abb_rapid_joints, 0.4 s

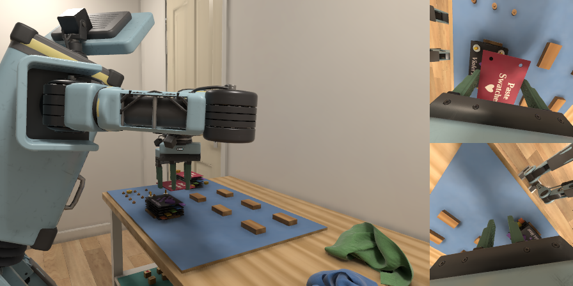R joints 110 50 -88 137 87 -91 28, 340 -181 142, 0 0 -100, -86 51 0, 28. L joints 114 14 -98 108 86 -83 5, 396 -4 105, 1 0 -100, 100 1 1, 87. Torso joints 427. Base. Camera -22 -947 358, 52 85 -11, 85 -53 1
T_ROB_R: MoveAbsJ [110.2,49.7,-87.8,137.1,87.4,-91.2,28.1], vmax, fine, tool0;
T_ROB_R: g_MoveTo 28.0;
T_ROB_L: MoveAbsJ [113.7,13.6,-97.6,107.9,86.5,-83.1,4.9], vmax, fine, tool0;
T_ROB_L: g_MoveTo 86.8;
Set_torso [427.2];
Set_base [0.0,0.0,0.0];

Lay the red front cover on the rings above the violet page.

T_ROB_R: MoveAbsJ [110.4,49.6,-87.8,136.9,87.5,-91.4,28.1], vmax, fine, tool0;
T_ROB_L: MoveAbsJ [112.5,11.2,-98.8,112.4,84.6,-82.6,12.0], vmax, fine, tool0;
T_ROB_L: g_MoveTo 76.9;
